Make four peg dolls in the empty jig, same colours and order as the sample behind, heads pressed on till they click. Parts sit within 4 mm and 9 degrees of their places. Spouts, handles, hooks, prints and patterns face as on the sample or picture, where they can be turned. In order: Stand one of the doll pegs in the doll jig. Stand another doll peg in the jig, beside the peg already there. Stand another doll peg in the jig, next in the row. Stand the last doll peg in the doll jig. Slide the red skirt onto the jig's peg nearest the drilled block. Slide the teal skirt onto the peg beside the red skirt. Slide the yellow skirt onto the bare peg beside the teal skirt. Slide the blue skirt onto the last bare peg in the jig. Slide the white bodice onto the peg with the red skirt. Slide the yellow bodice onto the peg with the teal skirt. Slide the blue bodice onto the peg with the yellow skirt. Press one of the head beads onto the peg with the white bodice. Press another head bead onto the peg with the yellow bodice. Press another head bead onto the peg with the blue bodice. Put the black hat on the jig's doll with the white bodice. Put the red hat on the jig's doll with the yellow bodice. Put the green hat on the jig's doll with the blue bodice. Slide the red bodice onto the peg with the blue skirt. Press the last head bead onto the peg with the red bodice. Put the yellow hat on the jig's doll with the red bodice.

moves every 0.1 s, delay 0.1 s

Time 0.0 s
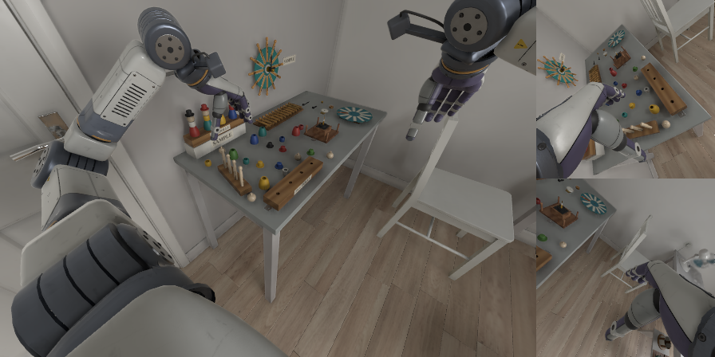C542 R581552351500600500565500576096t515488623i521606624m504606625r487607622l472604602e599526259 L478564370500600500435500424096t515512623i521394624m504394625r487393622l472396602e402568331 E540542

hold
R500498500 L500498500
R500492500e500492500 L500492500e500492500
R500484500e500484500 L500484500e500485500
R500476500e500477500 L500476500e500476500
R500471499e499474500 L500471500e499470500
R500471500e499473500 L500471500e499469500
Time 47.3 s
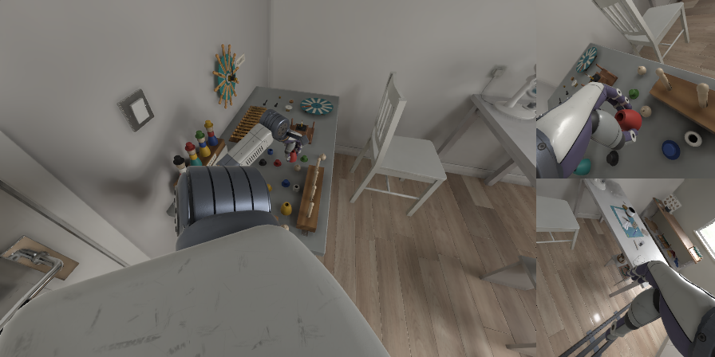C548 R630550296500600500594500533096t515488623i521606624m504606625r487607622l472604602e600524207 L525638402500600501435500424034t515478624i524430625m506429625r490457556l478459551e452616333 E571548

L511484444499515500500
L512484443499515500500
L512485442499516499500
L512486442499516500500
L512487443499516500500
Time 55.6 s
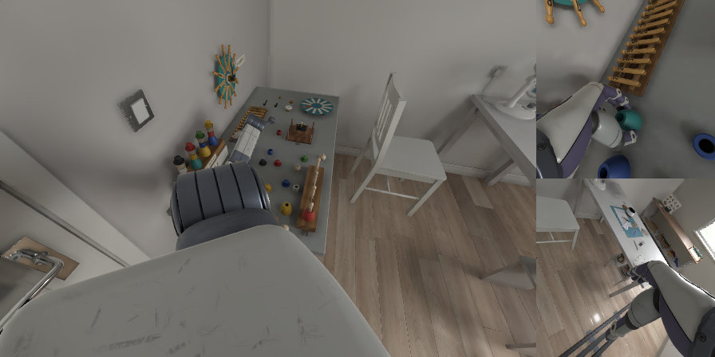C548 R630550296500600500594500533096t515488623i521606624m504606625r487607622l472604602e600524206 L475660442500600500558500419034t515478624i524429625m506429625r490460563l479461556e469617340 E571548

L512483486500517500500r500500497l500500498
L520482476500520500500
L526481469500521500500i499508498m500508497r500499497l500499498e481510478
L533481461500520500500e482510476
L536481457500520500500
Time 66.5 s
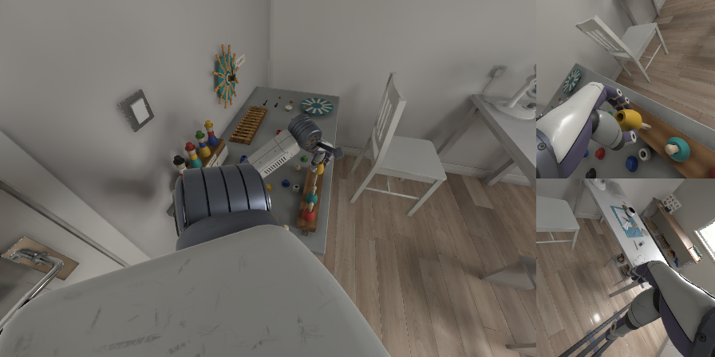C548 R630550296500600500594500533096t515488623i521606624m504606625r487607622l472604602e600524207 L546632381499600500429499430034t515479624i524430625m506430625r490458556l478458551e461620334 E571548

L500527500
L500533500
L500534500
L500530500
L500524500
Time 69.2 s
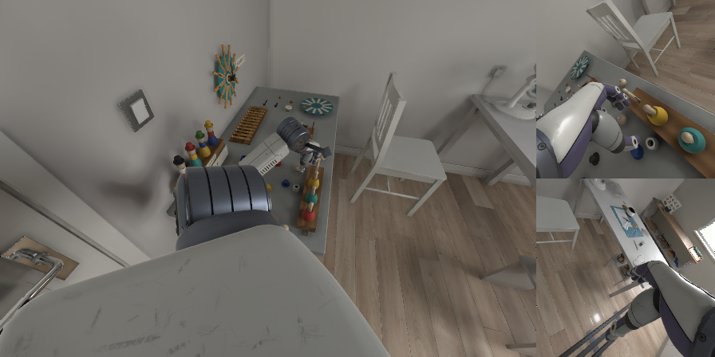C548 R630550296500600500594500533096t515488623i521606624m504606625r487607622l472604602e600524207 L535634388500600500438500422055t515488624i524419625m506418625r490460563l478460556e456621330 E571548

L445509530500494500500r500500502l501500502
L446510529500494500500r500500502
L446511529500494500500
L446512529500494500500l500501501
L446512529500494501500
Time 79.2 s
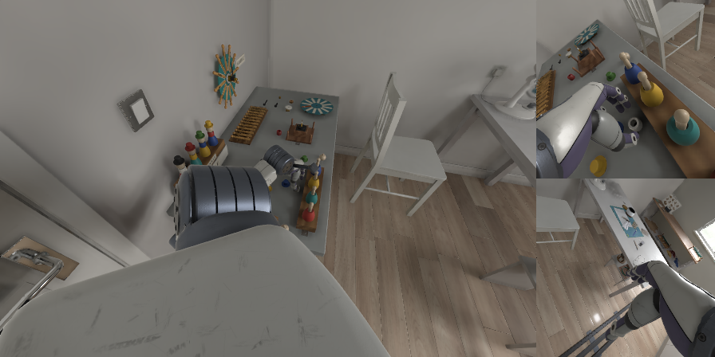C548 R630550296500600500594500533096t515488623i521606624m504606625r487607622l472604602e600524206 L529653382514599494461500408044t515483624i524423625m506424625r490460566l479461559e453628310 E571548

hold
hold
hold
L501499500
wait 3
L500508500t500495500i500505500m500505500
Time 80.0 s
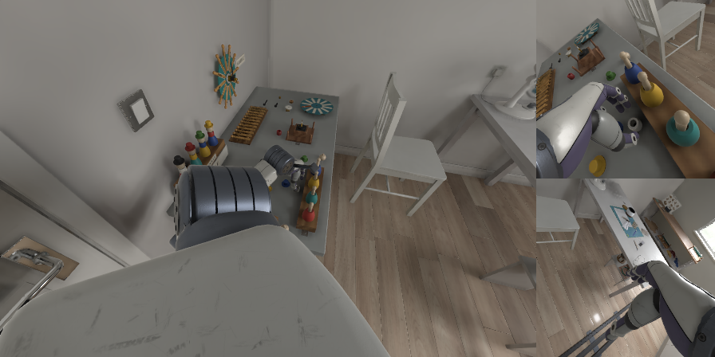C548 R630550296500600500594500533096t515488623i521606624m504606625r487607622l472604602e600524207 L530652382514599494461500408044t515483624i524423625m506424625r490460566l479461559e453628310 E571548

L500516500
L500521499t500495500i500505500m500505500
L500518499t500496500i500505500m500505500
L500513499t500496500i500505500m500505500
L499508500t500496500i500505500m501505500
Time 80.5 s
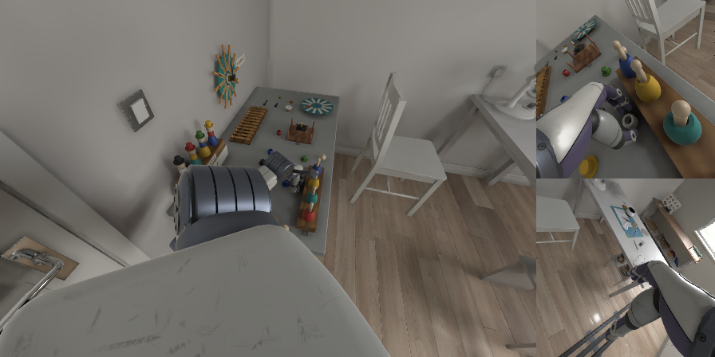C548 R630550296500600500594500533096t515488623i521606624m504606625r487607622l472604602e600524207 L530660382514599494461500408030t515476624i524431625m506432625r490460566l479461559e453629307 E571548

Lt500496500i500505500m501505500
L500502500t500496500i500505500m500505500
Lt500496500i500505500m500505500
Lt500501500i500505500m499500500
L500500500t500498500i499501500m500501500
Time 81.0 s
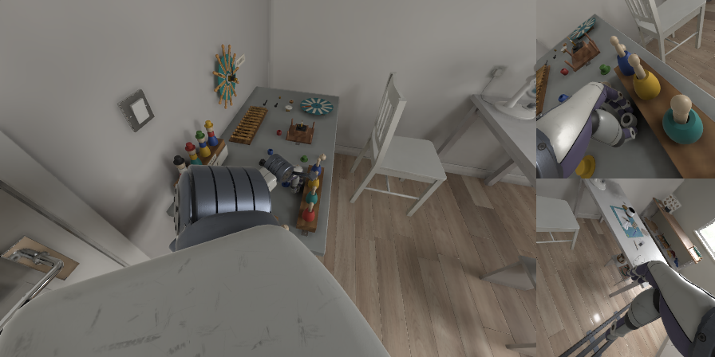C548 R630550296500600500594500533096t515488623i521606624m504606625r487607622l472604602e600524207 L530661382514599494461500408022t515474625i524438626m506437626r490460566l479461559e453630307 E571548

L500500500500501500500t500491498i499502499m500504498r500500499l500500499
L500496500500503500500t501484496i499505498m500507497r500500497l500500497
L500492500500507500500t501486496l501500497
L500483501500512500500i499506498r500500497
L500476500500517500500m500507497r500500497l501499497
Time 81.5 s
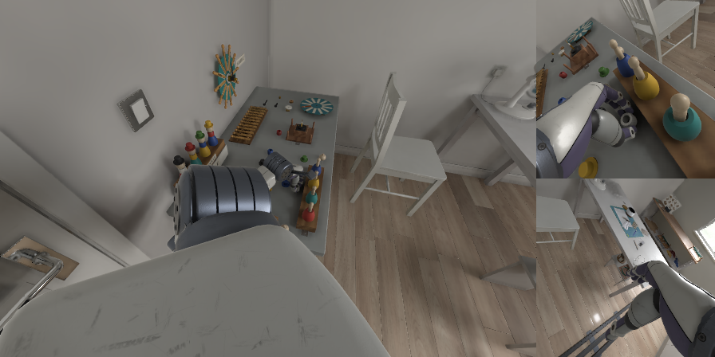C548 R630550296500600500594500533096t515488623i521606624m504606625r487607622l472604602e600524207 L530659382514599493456500410019t515472624i524438625m506437625r491460564l479461557e452629308 E571548

L501466497500520500500
L502459493500521500500t501486497r499500497l500500498
L504453485500521500500r499500497l500500498
L505452476500520500500t501485496i499506498m499508497l500500498
L507459463500520500500i499507498r500499497l500499498
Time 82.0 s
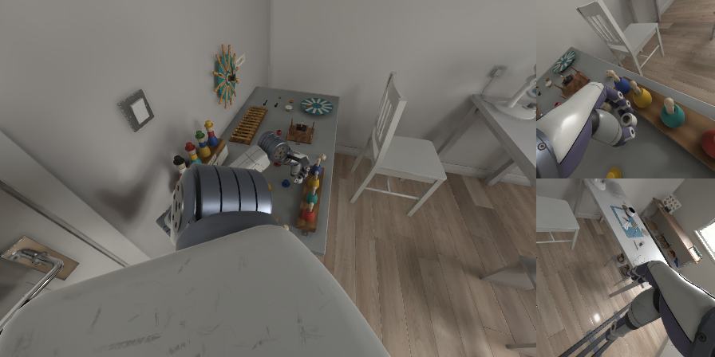C548 R630550296500600500594500533096t515488623i521606624m504606625r487607622l472604602e600524206 L531641378511599489430500429019t515472625i524438625m507437625r490460560l479460553e445620320 E571548

L509467454500521499500t501483495m499509497
L510478448499521500500t501482495i499508498l500499499
L510486448499521500500r500499499l500499499
L509494454499520500500
L508499462499519500500m500510496r500499499
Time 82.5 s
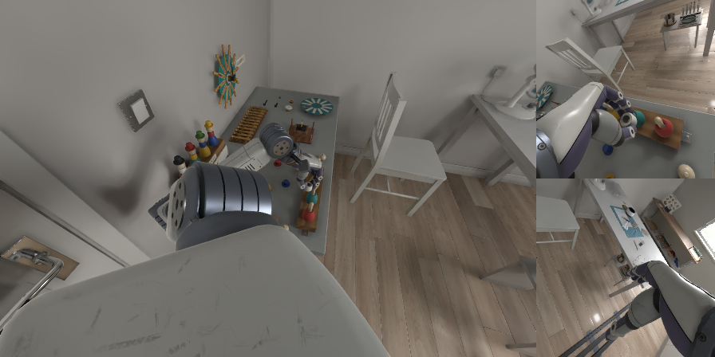C548 R630550296500600500594500533096t515488623i521606624m504606625r487607622l472604602e600524207 L534629356506599487410500456019t515472624i524438625m506437626r490459557l478459551e440615324 E571548

L506502474499516500500
L503504484499512500500
L501504493
hold
hold
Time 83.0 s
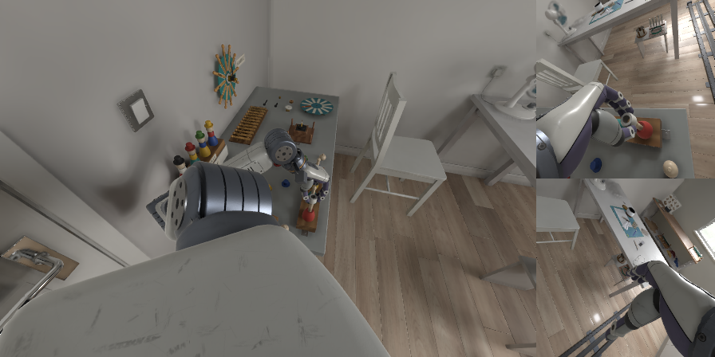C548 R630550296500600500594500533096t515488623i521606624m504606625r487607622l472604602e600524207 L536630346504599485403500475019t515472624i524439625m507437626r490458556l478459551e439613325 E571548

hold
L501504500
L501508500
L501511500
L500513500
L500517500
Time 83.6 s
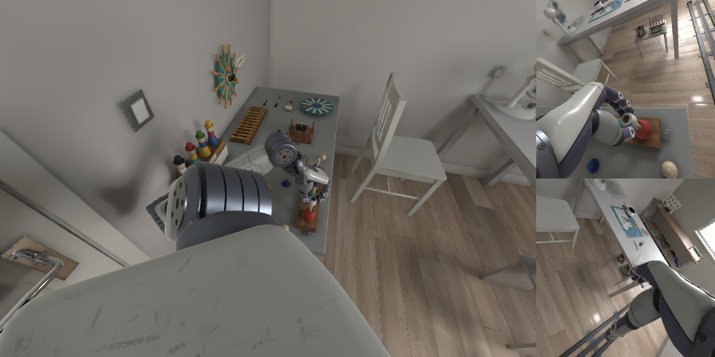C548 R630550296500600500594500533096t515488623i521606624m504606625r487607622l472604602e600524207 L537633346504599485403500475019t515472624i524439625m507437626r490458556l478459551e439614323 E571548

L500520499
L500520500
L500517500
L500511500
L500507500
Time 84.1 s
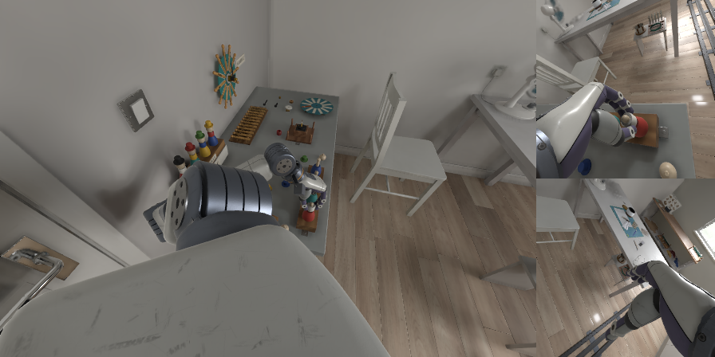C548 R630550296500600500594500533096t515488623i521606624m504606625r487607622l472604602e600524206 L537641346504599484403500475019t515472624i524439625m507437626r490458556l478459551e438615320 E571548

hold
hold
Lt502483495r499499499l500499500
hold
hold
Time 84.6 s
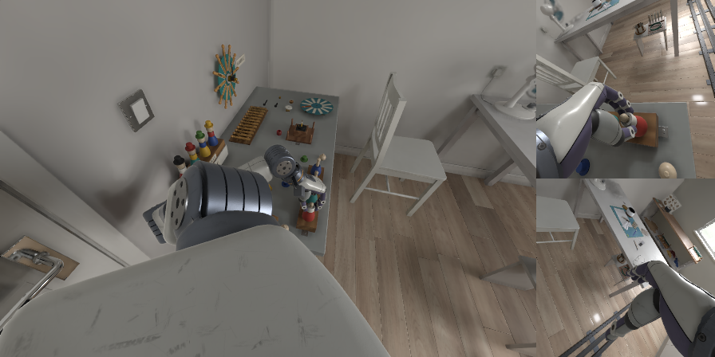C548 R630550296500600500594500533096t515488623i521606624m504606625r487607622l472604602e600524207 L537642346504599485403500475019t515472624i524439625m507437626r490458556l478458551e438616319 E571548

L500499500t501491498i499504499m499505498
L500497500t499500500i500501500m500500501r501501500l500501500
L500492500501498500500t500502500i500498500m500498500
L499487500501496500500t500504500i500496500m501496500
L496477501502492500500t500509500i500487500m500489499r500501502l501500501
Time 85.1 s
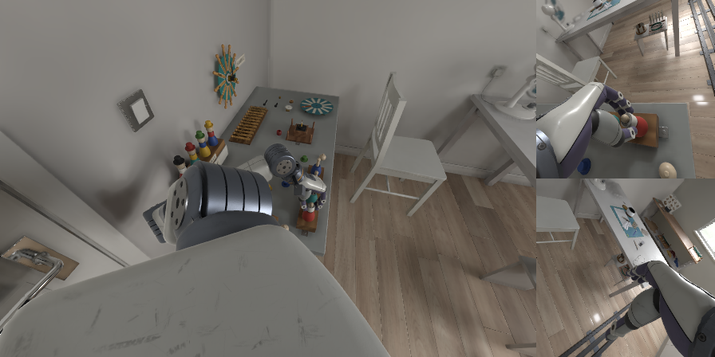C548 R630550296500600500594500533096t515488623i521606624m504606625r487607622l472604602e600524206 L537640346504599485404500473023t515474625i524437626m506435626r490458556l478459551e438616319 E571548

L490471501502488501500t500510499i500487499m500488499r500501503l501502505
L474473504502486501500t500506500i500491500m500492500r500501507l500501504
L457482506502486501500m500497500l500501503
L444495509502486501500l501502503
L440503509502486501500t500499500i499500500r500500502l501502503
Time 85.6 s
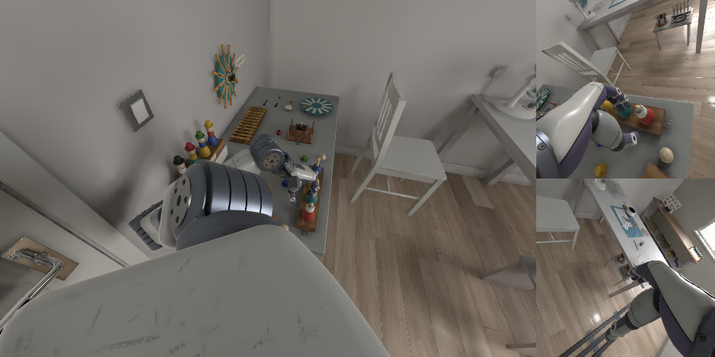C548 R630550296500600500594500533096t515488623i521606624m504606625r487607622l472604602e600524206 L525630348506599489411500455044t515483625i524424626m507424625r490460563l478460555e433614314 E571548

L439510510502486502500r500500502
L440514510502486502500
L441517510502486502500r500500502l500499501
L441518510502486502500
L441518510502486502500l500499501e496489451
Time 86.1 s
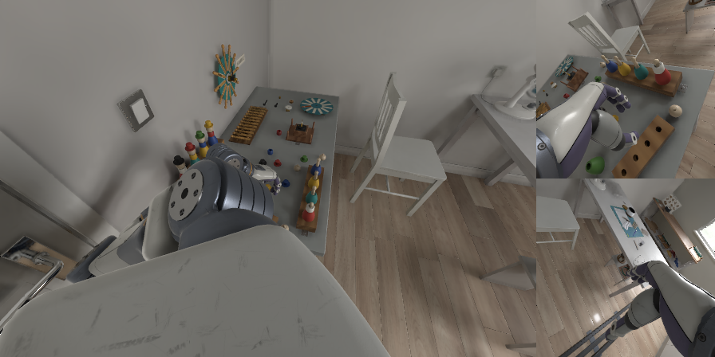C548 R630550296500600500594500533096t515488623i521606624m504606625r487607622l472604602e600524207 L494636353505600494425500434044t515482625i523424626m507424625r491460566l479461558e420606281 E571548

L441518510502485502500l500500501
L442518510502485502500
L442519510502486502500e496483472
L443520509501486502500e486470481
L446520509501486502500e483467488
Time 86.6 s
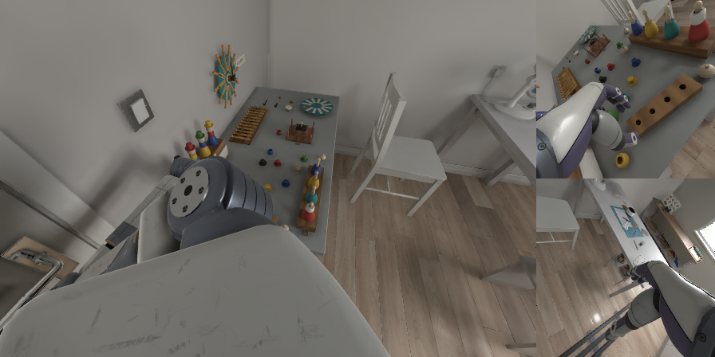C548 R630550296500600500594500533096t515488623i521606624m504606625r487607622l472604602e600524207 L469644358504600498440501420044t515482625i523424626m507424625r491460566l478461559e419602267 E571548

L453518508501486503500e485471492
L462516506502486503500e491480494
L475513504501489502500e496489496
L485510502501492501500e499496497
L494506501
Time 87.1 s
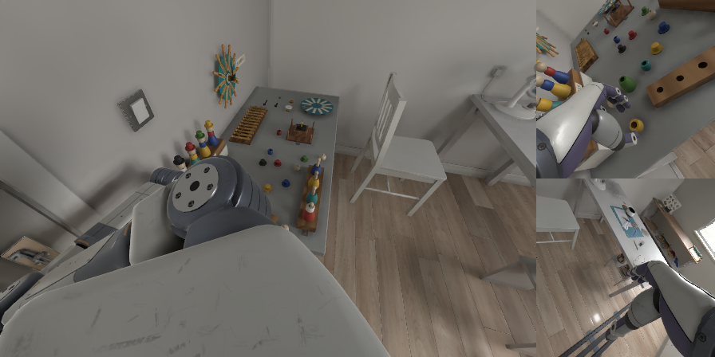C548 R630550296500600500594500533096t515488623i521606624m504606625r487607622l472604602e600524207 L451652361501600500458500409044t515482625i523424626m507424625r491460566l478461559e414590263 E571548

hold
hold
hold
hold
L500500501e509514496
Le519528492
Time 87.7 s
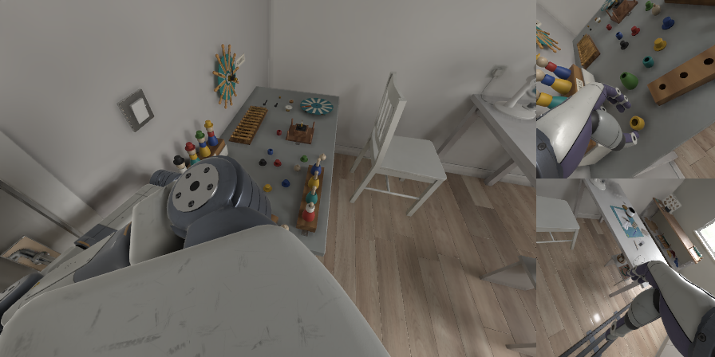C548 R630550296500600500594500533096t515488623i521606624m504606625r487607622l472604602e600523207 L450652361500600500460500408044t515482625i523424626m507424625r491460566l478461559e414590262 E571548

Le527538490
Le529538491
Le531537494
Le532536497
Le530531499
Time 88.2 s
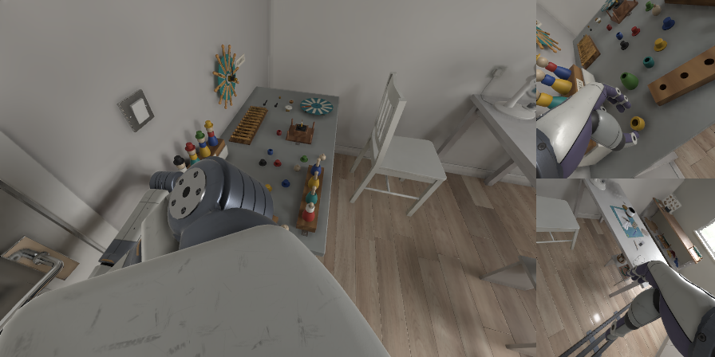C548 R630550296500600500594500533096t515488623i521606624m504606625r487607622l472604602e600524207 L450653361501600500460501408044t515482625i523424626m507424625r491460566l478461559e425605259 E571548

hold
hold
hold
L499508499500500501500t500495500i500506500m500505500e497498498
L499516498e493493497
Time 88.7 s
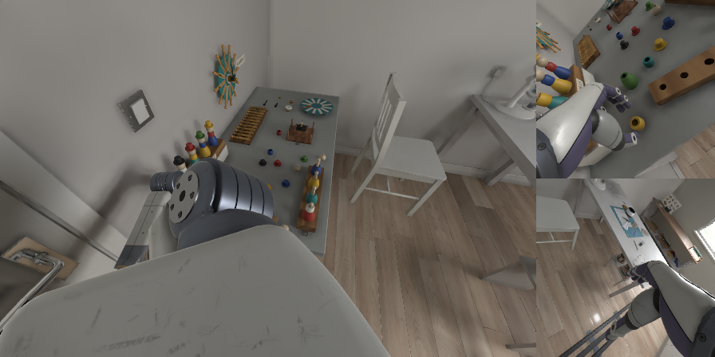C548 R630550296500600500594500533096t515488623i521606624m504606625r487607622l472604602e600524206 L450653361500600500460500408043t515482625i523424626m507424625r491460566l478461559e433613259 E571548

L499520498t500495500i500506500m500505500e490489497
L500517499t500495500i500506500m500505500e488487500
L500513500t500496500i500506500m500505500e489489501
L500509500t500496500i500506500m500505500e491492502
Lt500495500i500506500m500505500e496496501
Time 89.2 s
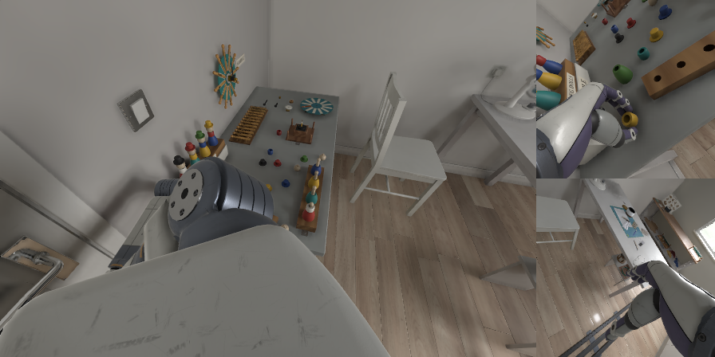C548 R630550296500600500594500533096t515488623i521606624m504606625r487607622l472604602e600524207 L449661360500600500460500408025t515474625i523435626m507433625r491460566l478461559e428608258 E571548

Lt500495500i500506500m500505500
Lt499500500i500501500m500505500
Lt500495499i500503499m500502499
L500501500t501488497i499506498m499504498r500500498l500499499
L500500500t502482495i499508497m499505497r500500497l501499497
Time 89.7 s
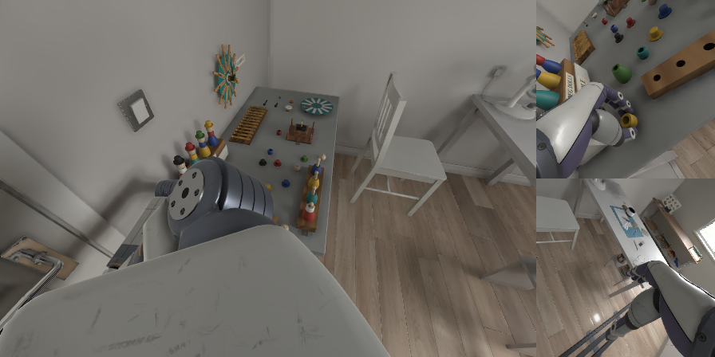C548 R630550296500600500594500533096t515488623i521606624m504606625r487607622l472604602e600524207 L449661360500600500460500408021t515474625i524438626m507437626r491460566l478461559e427607258 E571548

L500496500t501486496i499506498e494494502
L502491500500502500500i499507498m500506498r500500497l501499497e488487503
L509485500500505500500i499508498r499500497e482481507
L518482501500507500500l500500498e478477512
L531480501500508500500r500500497l500500498e476475518
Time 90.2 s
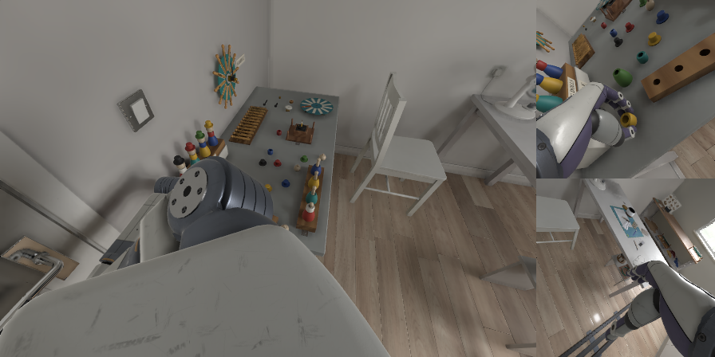C548 R630550296500600500594500533096t515488623i521606624m504606625r487607622l472604602e600524207 L451657360500600500457500410019t515472624i524439626m506437625r490460561l479460555e424604259 E571548

L541480502500508500500e487491520
L551480502499508500500r500499497l500499498e498508523
L558481502500508500500e507521527
L561481502500508500500
L562482502500508500500t502487497r500499498l500499498
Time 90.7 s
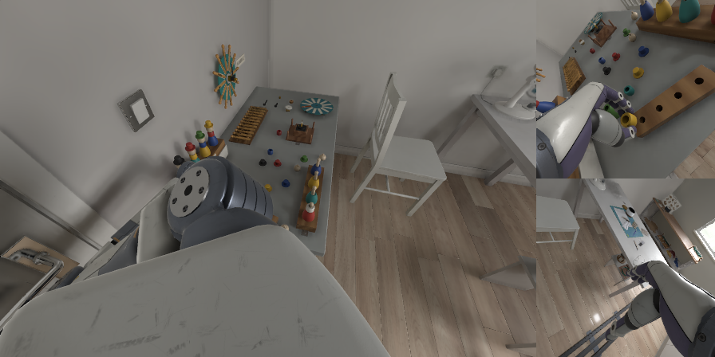C548 R630550296500600500594500533096t515488623i521606624m504606625r487607622l472604602e600524207 L473648361499600500445500416019t515472624i524439626m506437625r490459558l478459552e419602269 E571548

L561481503500508500500
L562481503500509499500
L561482502500508499500r499498499
L561482502499508500500
L562481502499508500500
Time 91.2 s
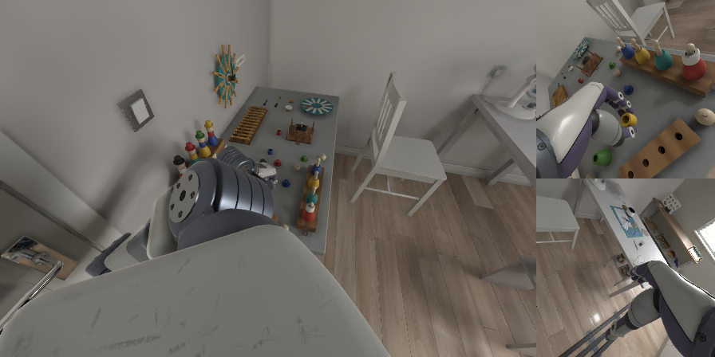C548 R630550296500600500594500533096t515488623i521606624m504606625r487607622l472604602e600524207 L502639362500600500435500424019t515472624i524439626m506437625r490457556l478458551e425612290 E571548

L561481503500508500500
L560483503500508500500
L558484502500508500500
L552487501500509499500
L543491501500508499500
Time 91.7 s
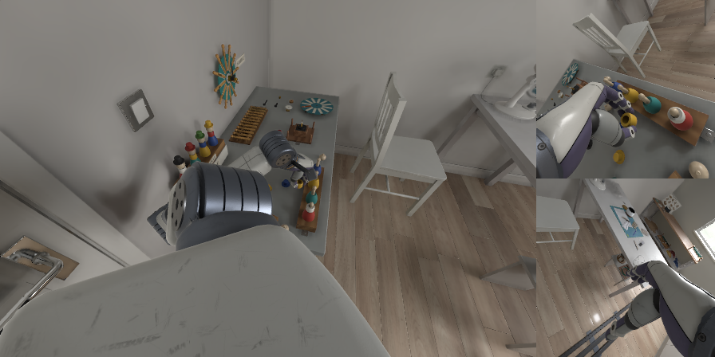C548 R630550296500600500594500533096t515488623i521606624m504606625r487607622l472604602e600523206 L530631363499600500425499433019t515472624i524439626m506437625r489457556l478458551e440618319 E571548

L530497501500506500500
L518502501500504500500
L508503500
hold
hold
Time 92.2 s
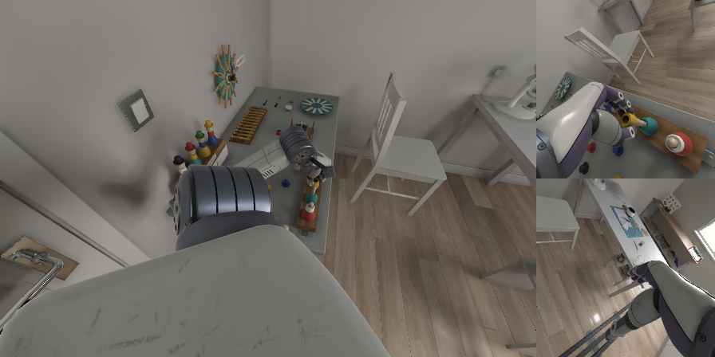C548 R630550296500600500594500533096t515488623i521606624m504606625r487607622l472604602e600524207 L541630364499600500420499439019t515472624i524439626m506437625r489457556l478458551e450617330 E571548

L500500500
hold
L501502500
L501505499t503486497
L501508499
L500511499
L500515500
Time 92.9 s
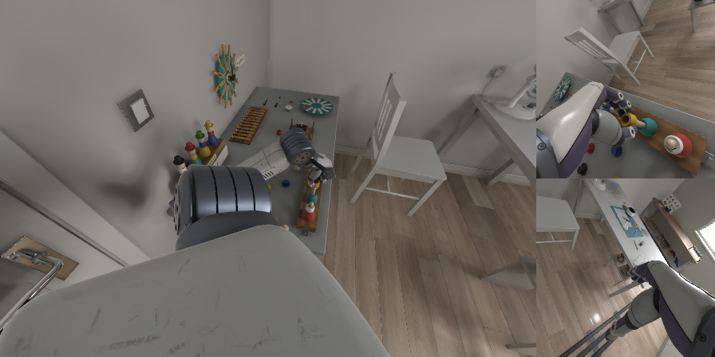C548 R630550296500600500594500533096t515488623i521606624m504606625r487607622l472604602e600524207 L542632364499600500420500439019t516472625i524439626m506437625r489457556l478458551e450618329 E571548

L500519500i498509497
L500520500
L500518500
L500514500t501485495m500506497
L500509500
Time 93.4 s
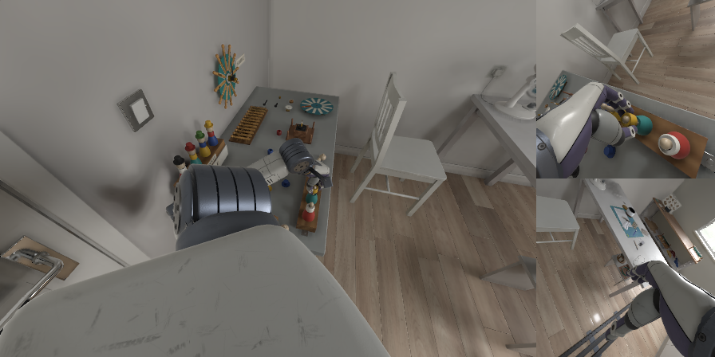C548 R630550296500600500594500533096t515488623i521606624m504606625r487607622l472604602e600524207 L542641364499600500421499439019t516472625i524439626m506437625r489457556l478458551e448620324 E571548

L500504500t501484495i498509497
L500502500t502484496
Lm500507498
Lt502483496
Lt502482495i498510497
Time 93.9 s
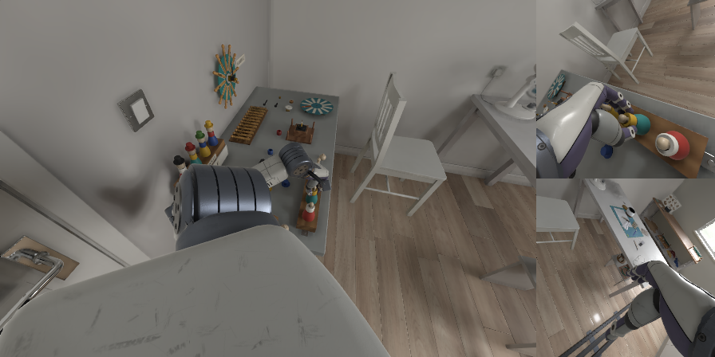C548 R630550296500600500594500533096t515488623i521606624m504606625r487607622l472604602e600524207 L542642364499600500420500439019t516472625i524439626m507437625r489457556l478458551e448620324 E571548

Lt502486497i499508498m499506498
L500499500t501495499i500503499m500502499
L500498500t500501500i500499500m500499500
L500494500t500503500i500497500m500497500
L500488500t500505500i499495500m500495500
L499477502t500512499i500484499m500487499r500502504l500502504
L497471507t500508500i500487500m500490500r500501503l500501503
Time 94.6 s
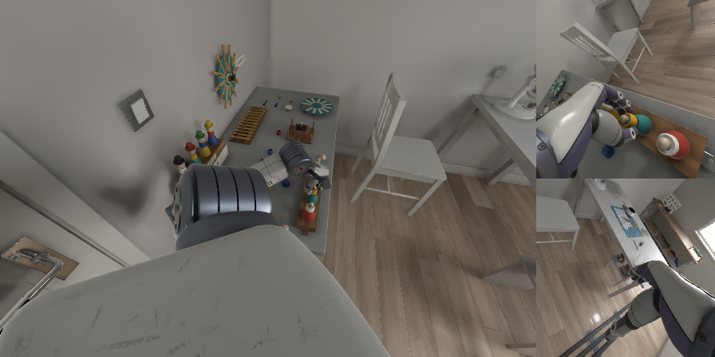C548 R630550296500600500594500533096t515488623i521606624m504606625r487607622l472604602e600524206 L541639363499600500421500439028t516477625i524435626m507433625r489457556l478458551e449619326 E571548

L490473522t500504500i500492500r500502507l501502506
L482481537r500501504l501500503
L475493549r500500504l500500503
L472503553r500500502l500500502
L472510553r500500502
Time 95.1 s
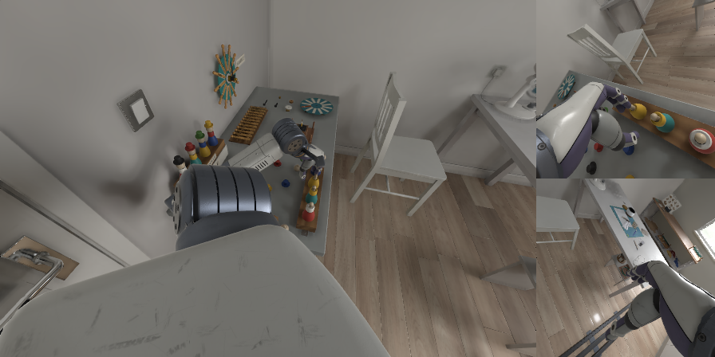C548 R630550296500600500594500533096t515488623i521606624m504606625r487607622l472604602e600524207 L536630375499600500420499439044t515483625i524424626m507424625r490459563l478460557e447615331 E571548

L473513552r500500502
L474516552r500500502l501500501
L474517552
L473518552r500501501
L474517552l500501501
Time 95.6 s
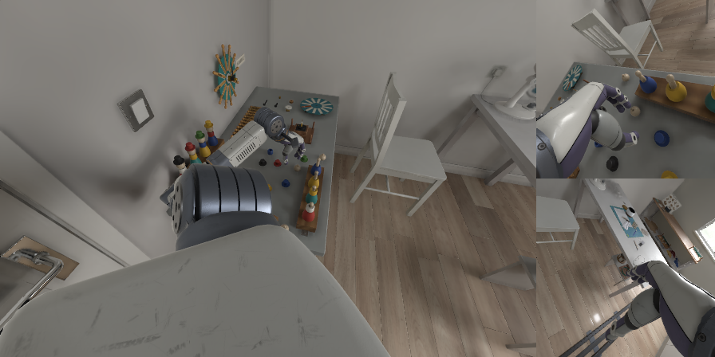C548 R630550296500600500594500533096t515488623i521606624m504606625r487607622l472604602e600524207 L523636400499600499420499440044t515483625i524424626m507424625r490459566l479460559e445611334 E571548

L474519551
L474519551
L474520549
L476519547
L479518540501501500500
